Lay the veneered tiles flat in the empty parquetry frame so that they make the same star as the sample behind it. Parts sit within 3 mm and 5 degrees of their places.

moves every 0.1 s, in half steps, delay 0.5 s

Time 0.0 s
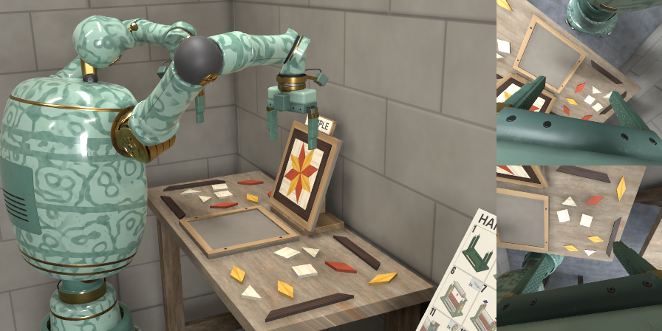C517 R521597606501600500570499429110e473540551 L451599681499600501430499571110e399543731

hold
B500499495
B501497483
R499500498 L499500498 B502494466
B502492451
B502490440
B502488432
B503487431
B503488434
B502490442
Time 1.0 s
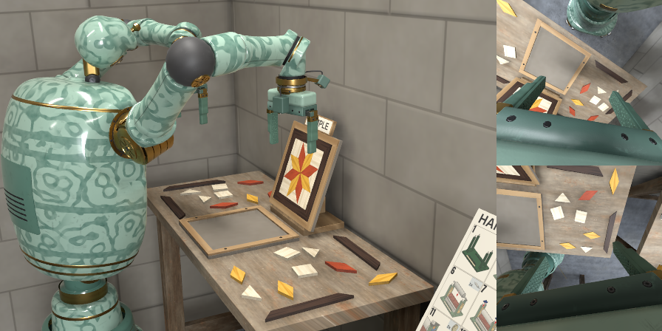C517 R520597592501600499563499423110e467540542 L457599673499600500436499577110e410543728

B502492455
B501495470
hold
hold
L499498503
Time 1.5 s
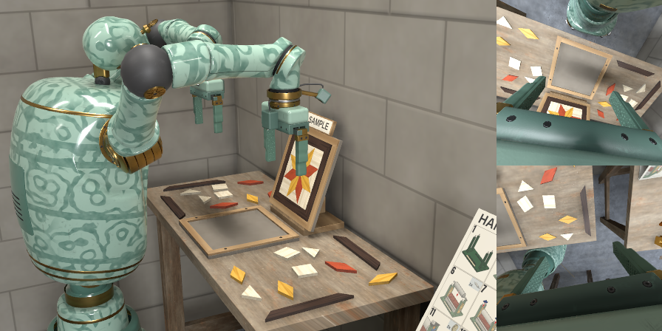C517 R511598554501600500542499409110e449540521 L471599648499600501458499591110e437543714

hold
hold
hold
hold
hold
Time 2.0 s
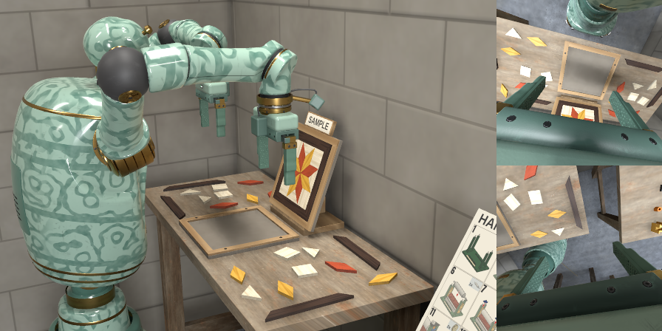C517 R509597550501600499539499408110e444540516 L472599645499600501461499592110e442543711

R499502496500502500500
R499510485502504499500
R499520473504508499500
R498534463504512499500e490536472
R497546459504514501500e490548465
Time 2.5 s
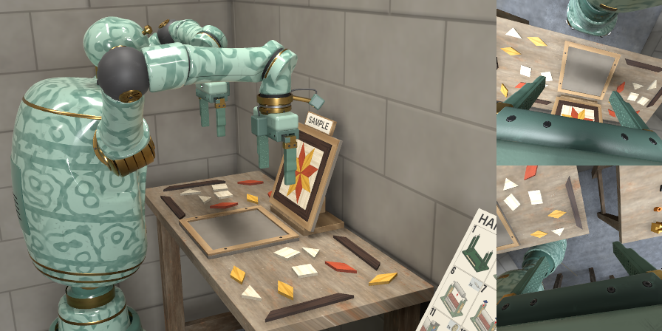C517 R509597549501600499539499408110e444540517 L472599645499600501461499592110e442543711

R498560456506514500500e492560463
R497574461507512502500e493568462
R496586470506512504500e502576463
R498596482506510504500e510582467
R501600497505504502500e514582474
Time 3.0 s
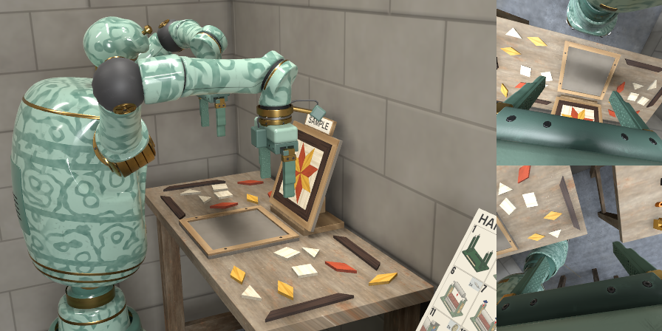C517 R509604542501600503531502405110e442547511 L472599645499600501461499592110e442543711

R505600513503500503500e526582483
R507598527501494504500e537578492
R511590539499490503500e544572498
R514578546496488499500e548564505
R516566547493486498500e553550512
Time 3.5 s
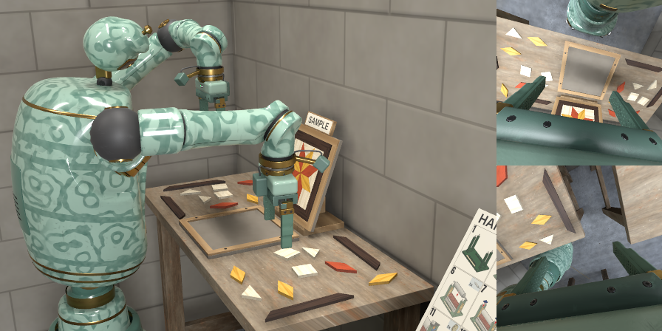C517 R509628535499600509522509403110e443567502 L472599645499600501461499592110e442543711

R515556545492484496500e549540513
R514542542492486496500e543526515
R514530535492488494500e537518517
R512522528494488494500
R509514520494490496500
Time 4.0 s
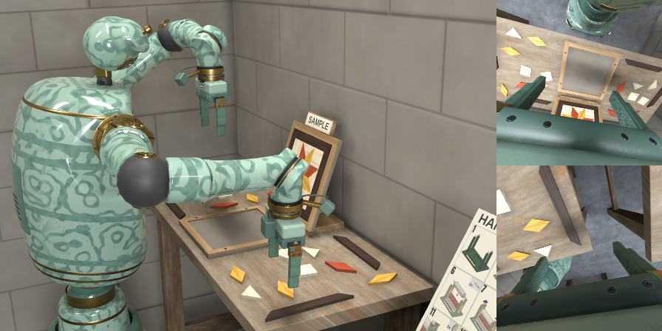C517 R512651545496600507530508405110e455585502 L472599645499600501461499592110e442543711

R505506513497494497500
R501502504
R500500500
hold
hold
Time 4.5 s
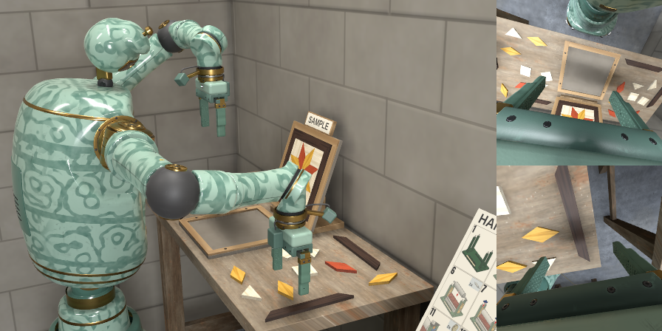C517 R516659553499600501541501409110e464590506 L472599645499600501461499592110e442543711

R498504501500500500460 L491508516500488500460
R498510501500500500460 L481516532500476500460
R498516501500500500460 L474528547500466500460
R498520501500500500469 L468540555500462500467
R498522501 L466550560500462500500
R498524501 L464556563500462500500
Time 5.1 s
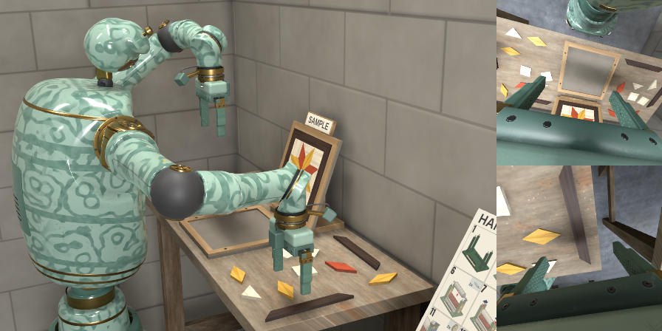C517 R516659554500600500542500409108e465590506 L472599645499600501460499592110e442544712

R498526501 L466560562500460500500
R500524500 L468562562500460500500
R500522500 L466564560500460500500
R497518499 L466566560501462502500
R498514501 L467566558501462502500
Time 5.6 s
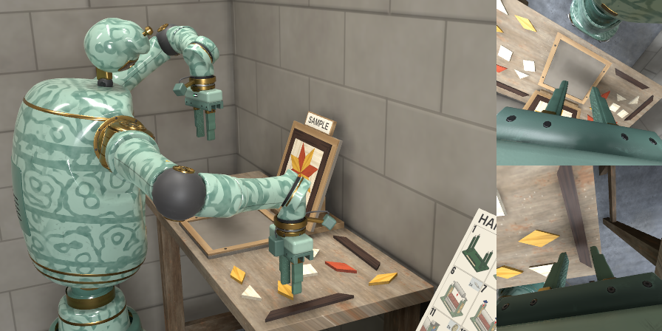C517 R516664554500600500542500409039e466591507 L464609658500600500433499575039e438550728

R500508500 L468566555500462500500
R500504500 L470568555500460500500
L470570555500460500500
L470570555500462500500
L470570555500462500500
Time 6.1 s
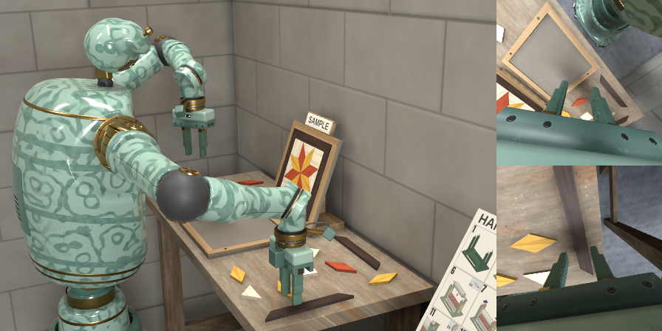C517 R516671554500600500542500409039e467592507 L455626675499600500411499546039e430560743

L470570555502462499500
L469572553502460499500
L471572552502460499500
L471570552500462500500
L474564547500464500500
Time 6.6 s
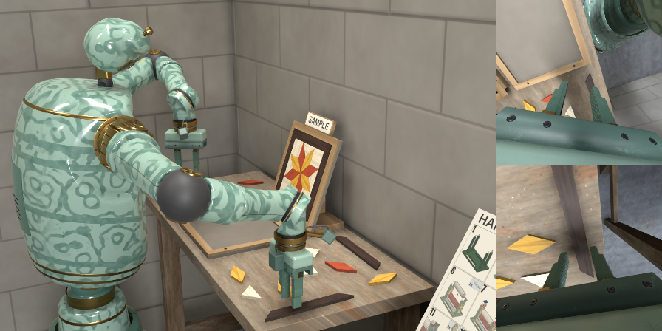C517 R516672554500600500542500409039e467592507 L448645689500600499401500512039e419573755

L477554539502468499500
L484540529502476499500
L489526518500484500500
L494512508500492500500
L497504503
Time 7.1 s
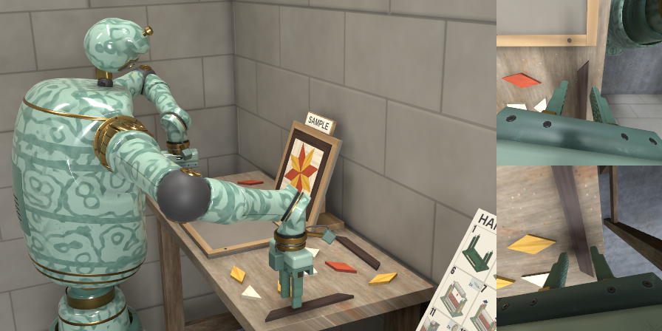C517 R516671554500600500542500409039e467592507 L440663702500600499403499477039e405586763

hold
hold
hold
hold
hold
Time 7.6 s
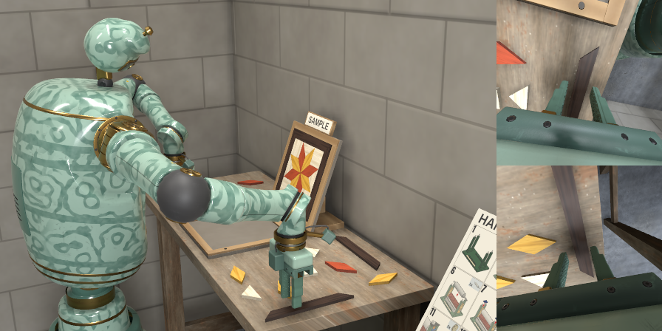C517 R516671554500600500542500409039e467592507 L437671708500600500408500461039e399590764

L501498497
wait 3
R501508496
R502516493500502500500
R500518494
R499516498
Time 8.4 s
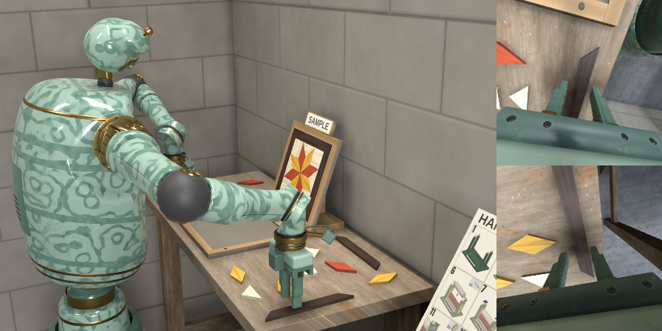C517 R516671554500600500542500409039e467592507 L437671708500600500408500462039e400590764

R499510498
R500506500
hold
hold
hold
hold
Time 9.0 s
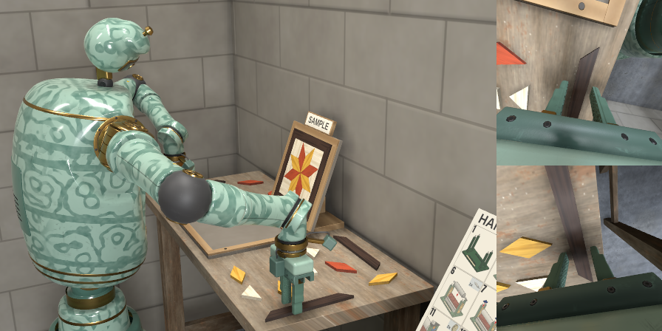C517 R516675553500600500541500409039e468593508 L437671708500600500408500462039e400590764

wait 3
R497500499
hold
hold
R500498500
hold
R500498500499500498461
hold
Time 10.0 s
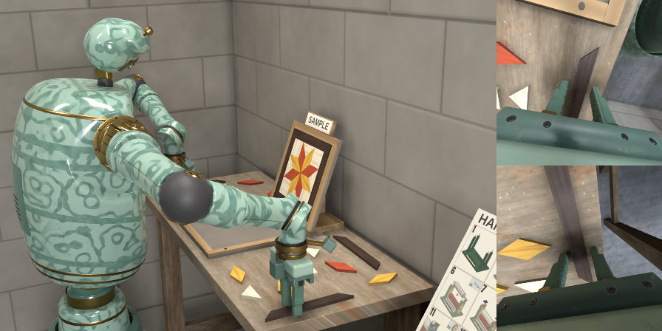C517 R516676553500600500541500409039e468593508 L437671708500600500408500462039e400590764

R497500499500500500500
hold
R500498500
R500486500
R499474503
R491468518
R483466536
R471466558
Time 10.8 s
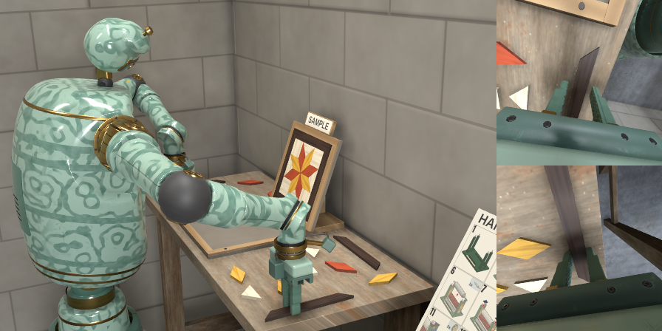C517 R516676553501600500541500409024e467593508 L437671708500600500408500462039e400590764

R464470575
R459480590
R454492602
R451498605
R451498605500502500500e567524555
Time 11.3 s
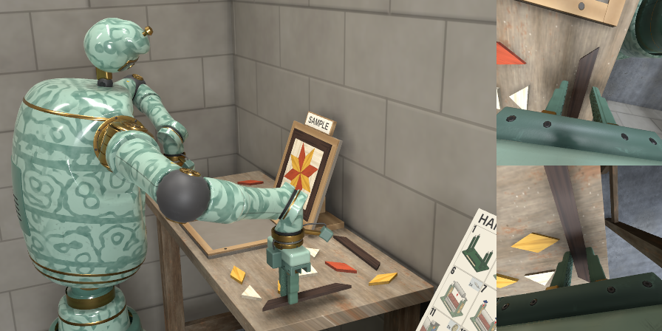C517 R513669558501600500541499409024e468592508 L437671708500600500408500462039e400590764

R451498603e572520568
R451498603
R449500604
R451500603
R451500605
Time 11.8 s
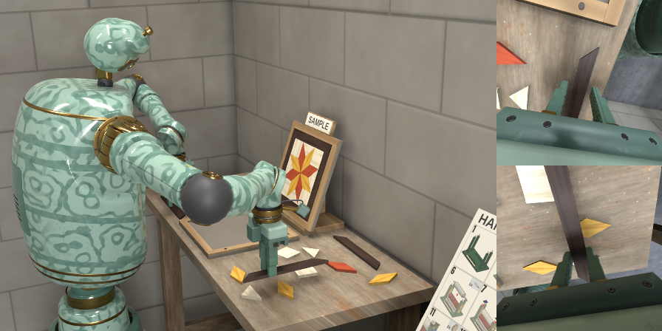C517 R501666586501600499540499409024e482598518 L437671708500600500408500462039e400590764

R453500603
R456506593
R461512579503502501500
R471514558
R480512541
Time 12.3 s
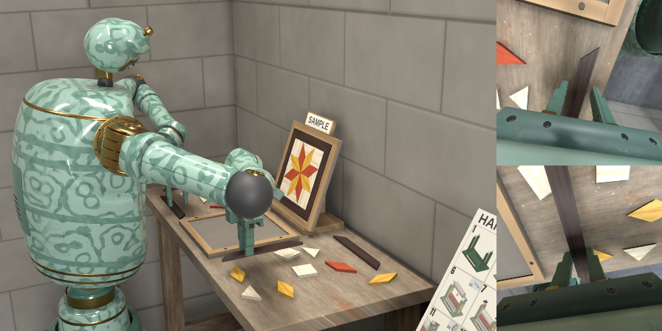C517 R490666611501600499540499408024e500603544 L437671708500600500408500462039e400590764

R488510525
R494506513
R498502505
hold
hold
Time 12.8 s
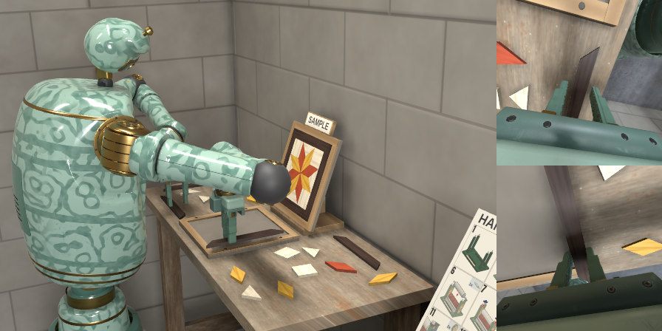C517 R480669633500600500539500408024e506607566 L437671708500600500408500462039e400590764

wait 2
R508500506498502501500 L496510499
R517504511 L493518498
R522504514 L496520499
R522504514 L497516499501500502500
R517504511 L497512499
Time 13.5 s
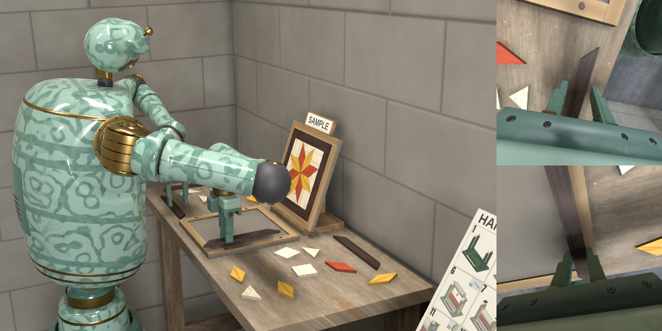C517 R479670634500600500539500408024e506608568 L437671708500600500408500462039e400590764

R511504507 L500506500
R506504504 L500502500
R501504502
R497506499
R499506498
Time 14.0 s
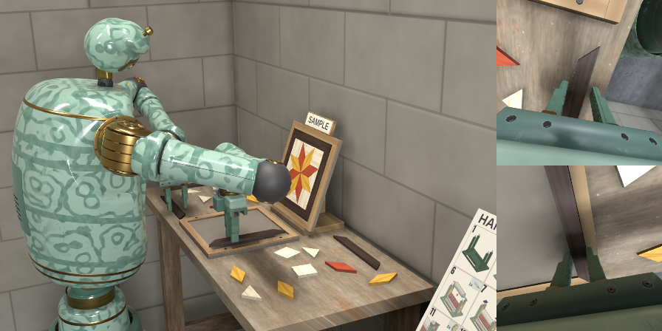C517 R483671637499600499538499408024e506608570 L436676707499600500408499462039e401592764

R501506496
R502504495
hold
R499498498
R499498498500500500500
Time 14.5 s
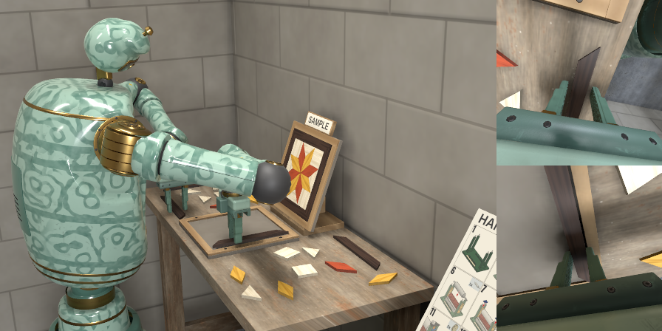C517 R484672638499600499538499408024e506609570 L436676708499600500408499462039e401592764

hold
hold
R499500498500500500515 L500500500500500500461
R499500498500500500508
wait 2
R500494500 L497492499e502490499
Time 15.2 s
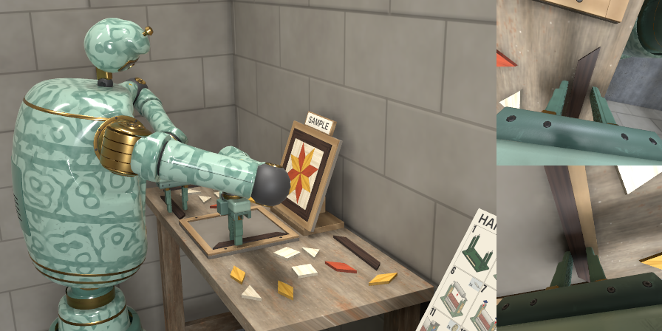C517 R485673637499600499538500408024e505609569 L436676708499600500408499461039e401592764

R500486500 L497480499
R508482497500494500506 L502472493
R521484495500482500500 L507474483
R539486489500472500500 L515474470
R552486484500466500500 L521472457
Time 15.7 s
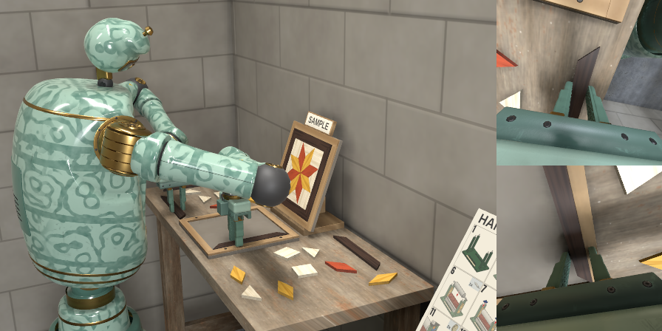C517 R485673637499600499538500408032e505609569 L436676708499600500408499461024e401592764

R564488483500462500500 L524474445
R572492482500462500500e495506472 L525480437
R574496481500462500500 L528488433
R576500481500460500500 L531494430497500499500
R576498481499460498500 L531496430
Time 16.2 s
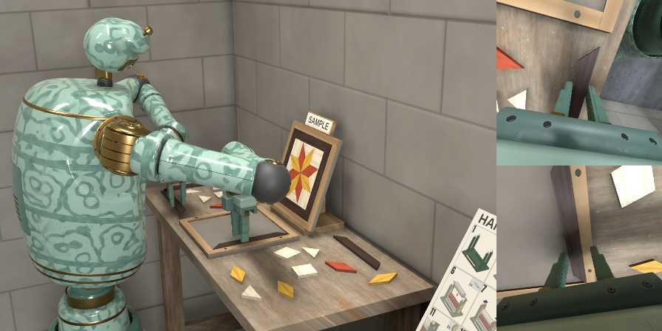C517 R491669636499600499551500414038e506607565 L438670703499600500408499462024e408589762

R573500479499462498500 L529498431
R574498481502462499500 L530498433
R576500481502462499500 L530500433
R576500481499460498500 L529500431
R576500481499460498500 L529498431
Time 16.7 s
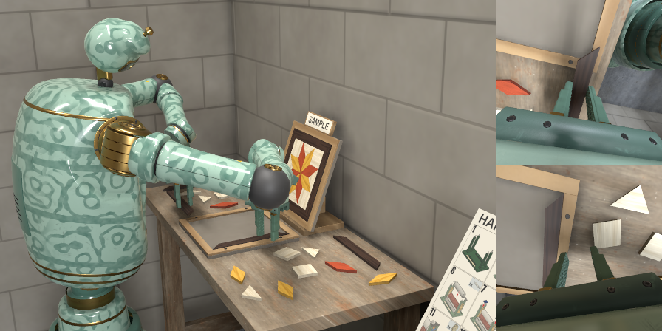C517 R510668631499600499578500437038e504608560 L446666686499600500408499461024e428590752

R576498481501460497500 L529498431
R576498481501462497500 L531498430499498498500
R574498481499462498500 L532502432
R574498481499462498500 L530504433
R576500482501460497500 L527508436
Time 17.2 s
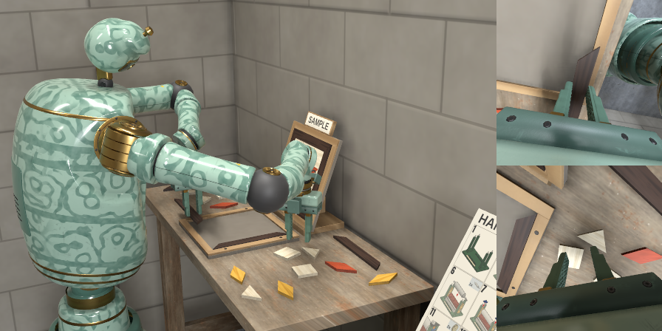C517 R530668625499600499595501468038e504609559 L454666669499600500408499461024e444593736

R576504482501460497500 L523510444
R573506484501462497500 L521510455
R561508488499466498500 L514510468
R549510490499472498500 L509508478
R533508493499480498500 L504504488
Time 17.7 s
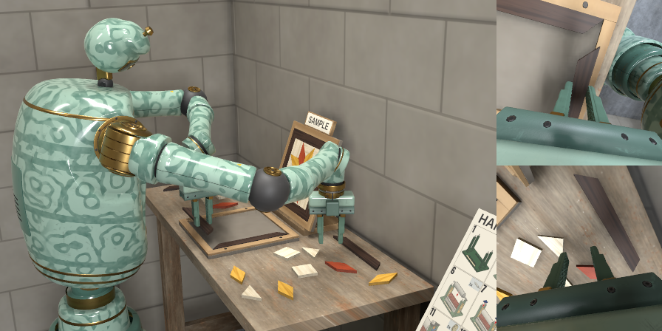C517 R550668620499600499600501503038e505610565 L462667651500600500408500461024e454596719

R520504495501488497500
L499500498
hold
R500498500499500498500
hold
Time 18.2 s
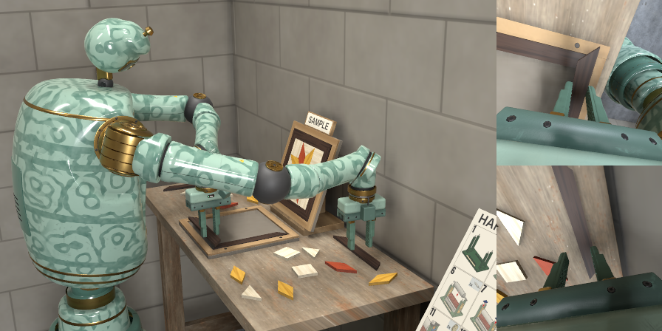C517 R566670616499600500595501533038e506610578 L466669641500600500408500461024e457598711

hold
hold
hold
R499512498 L492502513
R499522496498502501500 L486504526501500502500
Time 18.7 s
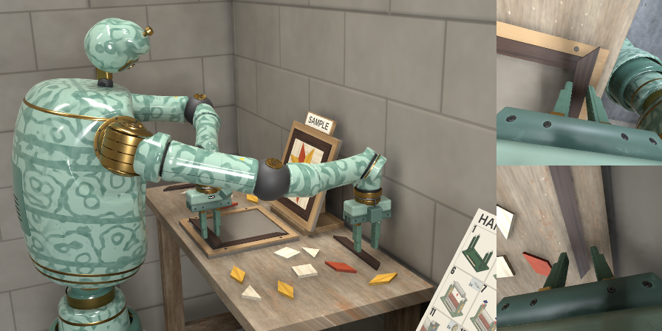C517 R567671615500600500593500536038e506609578 L467670641500600500408500461024e457598711

R499524498 L486504526
R500516500 L491504518
R499512498 L496506508
R498506501 L499510503
R498502501 L503508501
L503504503
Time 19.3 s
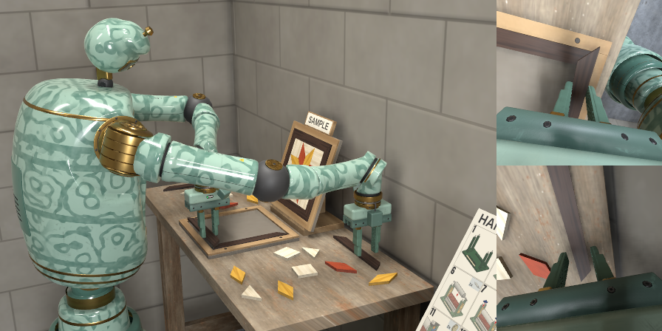C517 R567674615499600499594501535038e505611580 L465670645499600500408499461024e456598715

L503502501
L500504500
L497504499
L497504497
hold
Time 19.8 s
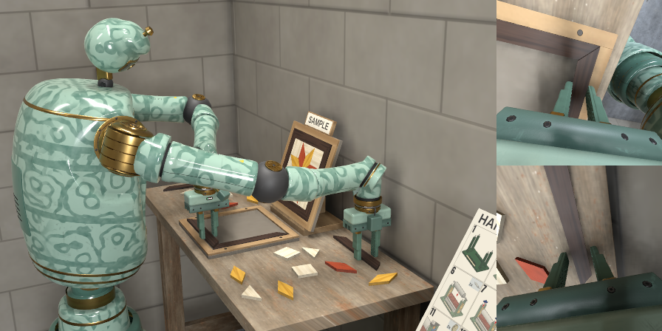C517 R567676615500600499594501535038e505612580 L465672646499600500408499461024e456599716

L497500499
hold
hold
hold
hold
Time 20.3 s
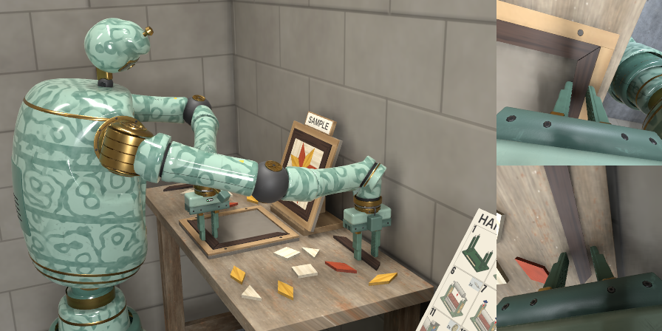C517 R567676615500600499594501535038e505612580 L464673646499600500408499461024e456600715

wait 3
R500500500500500500462 L496500499500500500515
L496500499500500500508
L498498501
R498498501 L500498500
R498490501 L500494500
R499480498 L497486499
R490470497 L499482509500496500506
R470466493 L498484524500488500500
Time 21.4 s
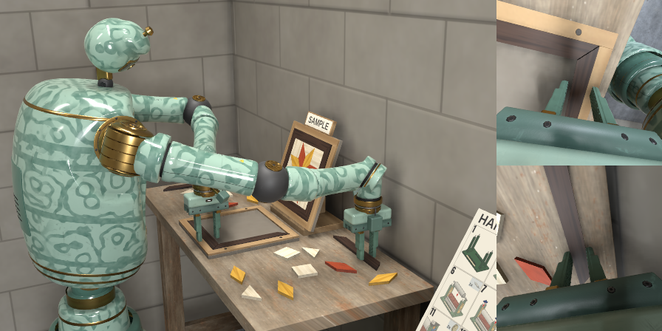C517 R567676615499600499594501535024e505611581 L464674646499600500408499461032e456600715

R447466488 L496486544500480500500
R425466485 L494486557500476500500
R406474485 L492488570500472500500
R392486486 L493492578502472499500
R384496493501504502500 L492496583502472499500
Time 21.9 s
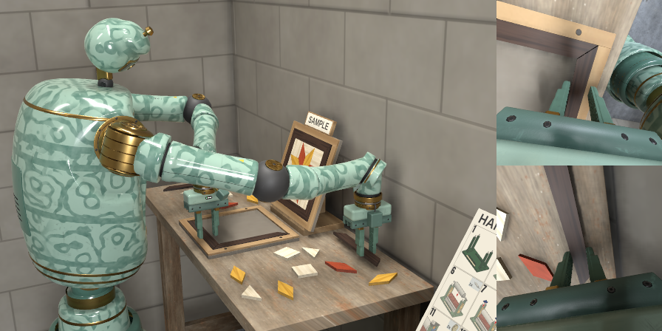C517 R566672615500600499594500535024e505611574 L464671647499600500409499459038e455598718

R382500502501510504500 L492498583500472500500
R387500511499518504500 L492498583500474500500
R396500518499526504500 L491500585501474502500
R408500527499532503500 L492500583501472502500
R414500533501536502500 L492500583502472499500
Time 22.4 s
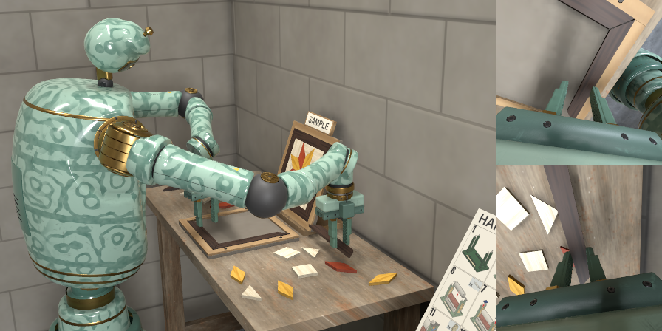C517 R544666611501600499594499535024e501611552 L463668664500600500421500439038e445596735

R423498541501536502500 L493500585502472499500
R428498548501536502500 L491500585500472500500
R434500554501536502500 L492500583500474500500
R438500559500536500500 L492498583502474499500
R441500562500536500500 L493498585503472501500
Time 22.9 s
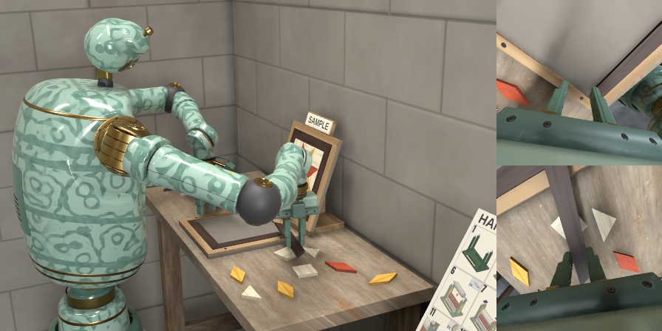C517 R518666616500600499599500514024e500610547 L461668686499600499439499421038e429595751

R445498563500536500500 L490500584501472502500
R449498566501536502500 L492500583500472500500
R452498569501536502500 L492498583502472499500
R452498571502536499500 L492498583502472499500
R454498570502536499500 L493498585500472500500
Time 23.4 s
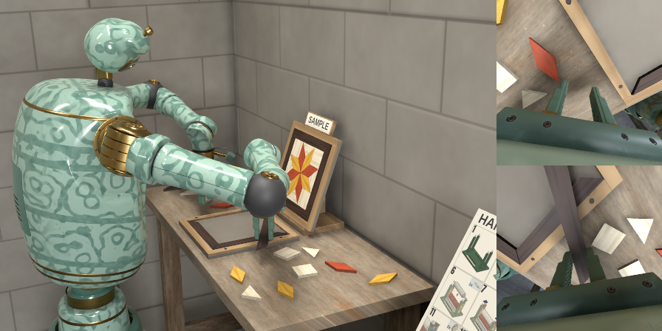C517 R500666630500600499598500481024e504610560 L459668708500600500460500408038e410594761

R454498570502536499500 L493500585500474500500
R454498570500536500500 L492500583502474499500
R452498569500536500500e485498581 L490498584502472499500
R451498567502534499500 L490498584500472500500
R446500565502534499500 L492500583500472500500
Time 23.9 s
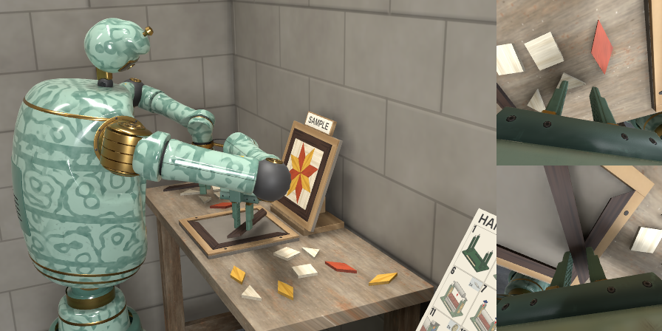C517 R487666648500600500587500450024e506608581 L457668730500600500485500401038e395593765

R445502563502536499500 L494504580502474499500
R443508557502534499500 L493506578502474499500
R448510547502530499500 L493510568502476499500
R457512534502524499500 L495510553502480499500e500496500
R468510524503518501500 L495508535502486499500
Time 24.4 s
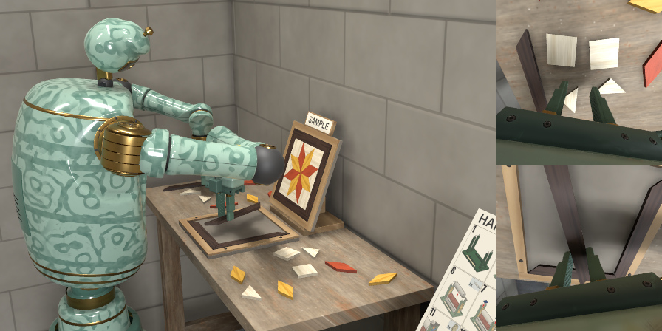C517 R475666666500600499566500425024e502606603 L455668752500600499509499400038e386593766

R477508514501512502500 L498504520500492500500
R487506506500508500500 L499502509500496500500
R492502503
hold
hold
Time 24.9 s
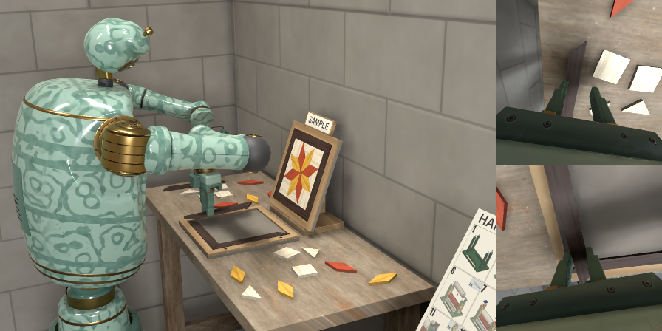C517 R462669679500600500544500410024e495605617 L454671770500600500530500405038e385593766

hold
hold
hold
hold
hold
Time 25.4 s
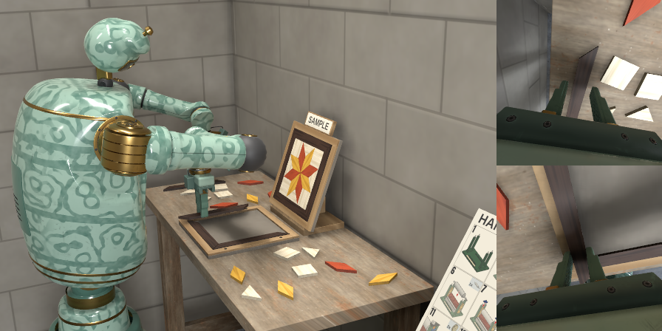C517 R460670681500600500539500408024e494606618 L454671772500600500533500405038e385593766

L501498497
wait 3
R510500503 L499512498
R518502509e499510496 L501524497
R523504511500502500500 L502526499
R522504509 L500518500
R515502507 L498510501
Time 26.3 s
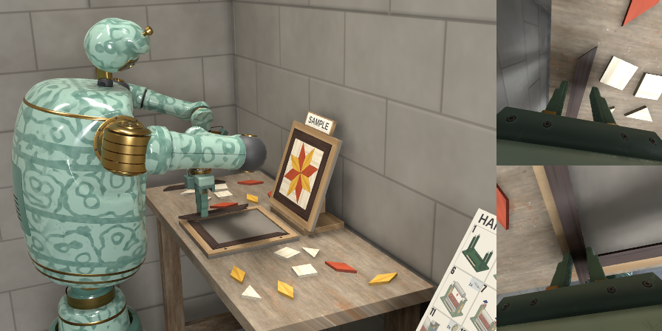C517 R460670681500600500539500408024e494606618 L454671771500600500533500405038e385593766

R510502505 L497506499
R505504502
R502508499
R501508497
R501504496
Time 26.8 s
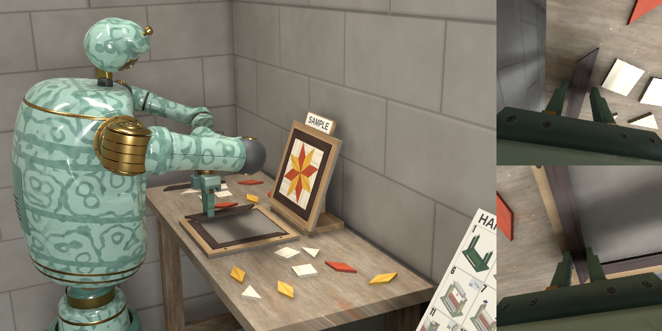C517 R465671683500600500538500408024e494607618 L454676771500600500533500405038e387594766

R501502496
R499504498
R498504501
R497502503
R497500503
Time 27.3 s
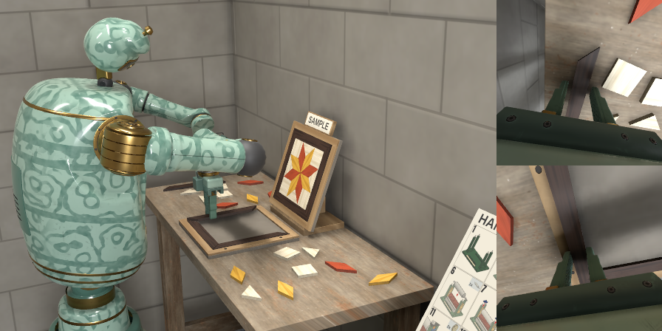C517 R466672683500600500538500408024e494608618 L454677771500600500533500405038e387595766

hold
L500500500
hold
hold
hold
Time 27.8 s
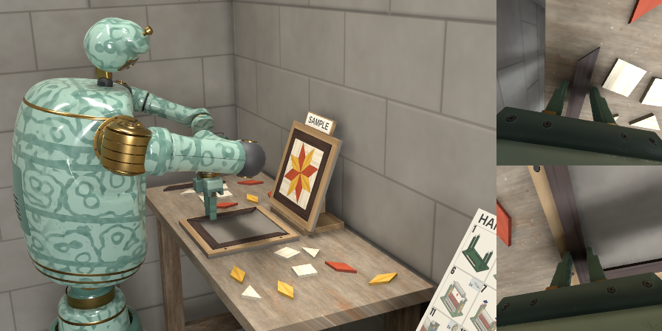C517 R466673683500600499538499408024e493609618 L454677771500600500533500405038e387595766

R498498501500500500514 L500498500500500500462
R498498501501500502508
hold
R500500500
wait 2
R499494498 L499492498
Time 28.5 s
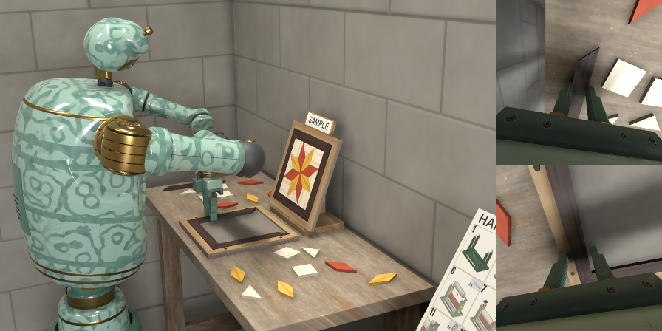C517 R466673683500600499538500408038e493609618 L454677771500600500533500406025e387595766

R499486498 L499480498
R502480489499494498515 L502472493500494500500
R506482473499484498500 L509470482500482500500
R511484452500474500500 L517470464500472500500
R515484433501466502500 L527468449498466501500
R519488420500464500500e536504425 L534472438498464501500
